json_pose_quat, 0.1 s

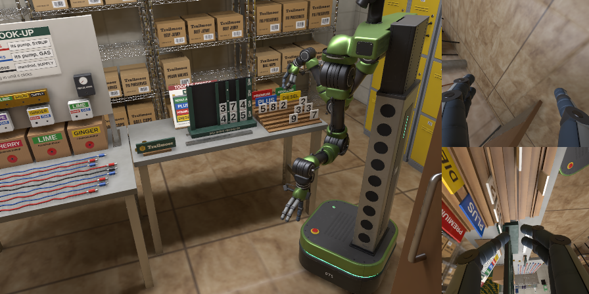R 567 -202 966, 22 41 -88, -86 52 2, 18, tips 0 -18 146, 12 17 147, -12 17 147. L 86 562 694, 1 59 -81, -2 -81 -59, 126, tips 0 75 145, 12 -74 147, -12 -74 147. Base. Camera -478 1674 1760, 56 -66 -49, -78 -62 -6
{"right": {"position": [0.567, -0.202, 0.966], "rotation": [0.204, -0.474, 0.847, 0.128], "gripper": 0.018, "thumb": [0.000, -0.018, 0.146], "index": [0.012, 0.017, 0.147], "middle": [-0.012, 0.017, 0.147]}, "left": {"position": [0.086, 0.562, 0.694], "rotation": [0.309, -0.951, 0.010, -0.005], "gripper": 0.126, "thumb": [0.000, 0.075, 0.145], "index": [0.012, -0.074, 0.147], "middle": [-0.012, -0.074, 0.147]}, "base": [0.000, 0.000, 0.000]}

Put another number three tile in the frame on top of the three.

{"right": {"position": [0.522, -0.243, 0.910], "rotation": [0.193, -0.467, 0.854, 0.125]}}
